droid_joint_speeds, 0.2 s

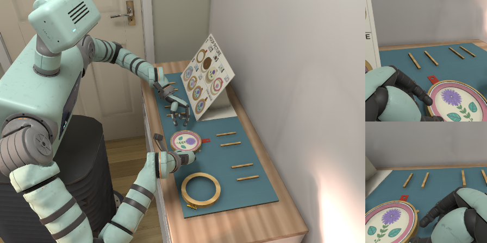R joints 45 39 -39 120 56 -63 97, 493 10 53, -16 76 -63, 99 11 -12, 9, tips 13 24 105, 13 55 105, 5 37 63. L joints 21 60 -19 130 60 -50 93, 477 155 53, 1 -78 -63, -99 -11 12, 10, tips 12 -24 104, 13 -56 105, 5 -37 62. Torso joints 101. Base. Camera 508 -733 884, -2 73 -68, 100 4 1

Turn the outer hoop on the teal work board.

[-0.38, 0.04, 0.22, 0.45, -0.52, -0.53, 0.74, 0.88, 0.000, 0.000, 0.000, 0.000, 0.000, 0.000, 0.000, 0.000, 0.000, 0.81, 0.00, -0.56, -0.43, 0.63, -0.01, -0.61, 0.87, 0.000, 0.000, 0.000, 0.000, 0.000, 0.000, 0.000, 0.000, 0.000, 0.000, 0.000, 0.000, 0.00]
